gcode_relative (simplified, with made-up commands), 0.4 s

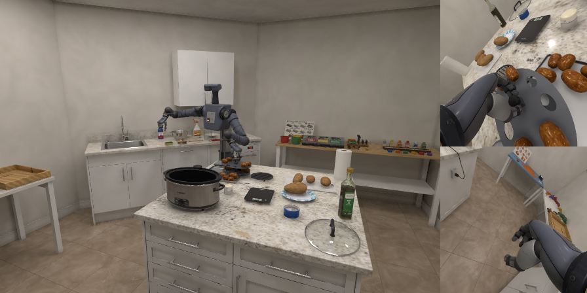R 522 -291 287, 0 -1 -100, 97 26 0, 22, tips 15 21 124, 15 73 126, 7 43 74, -10 40 66, -21 39 59. L 412 609 128, 1 0 -100, -1 -100 0, 25, tips 15 -28 124, 23 -66 125, 6 -69 125, -10 -42 56, -22 -42 51. Base. Camera 1973 1980 715, -69 -69 -22, -71 71 0

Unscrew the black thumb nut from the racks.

T1 G91 G1 X0.0 Y0.0 Z0.0 A0.0 B0.0 C0.0 S21.9
T2 G91 G1 X-0.7 Y1.0 Z0.8 A0.0 B0.3 C-44.5 S29.0
T2 M100 (thumb) 0.2 1.6 -0.1
T2 M100 (index) 0.1 -1.1 0.0
T2 M100 (middle) 0.0 -1.1 0.0
